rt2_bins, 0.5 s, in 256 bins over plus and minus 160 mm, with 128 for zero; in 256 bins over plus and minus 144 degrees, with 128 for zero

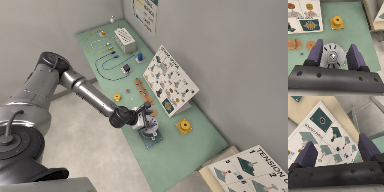R 326 -512 1108, 18 1 -98, -71 69 -13, 94. L 391 183 1084, 67 -43 -60, -54 -84 -1, 55. Base. Head 45 61. Camera 206 46 1731, 34 34 -88, 71 -71 0

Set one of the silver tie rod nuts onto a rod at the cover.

0 128 128 128 128 128 128 0 129 137 129 129 130 133 181 128 128 128 128 128
